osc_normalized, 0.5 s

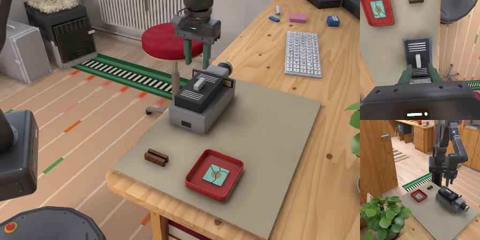R 642 26 200, 0 -1 -100, -68 73 0, 42. Base. Camera 366 -717 642, 22 74 -63, 95 -30 -2

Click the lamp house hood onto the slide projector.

[-0.196, -0.004, 0.215, -0.011, -0.002, 0.000, -0.96, 0.000, 0.000, 0.000]
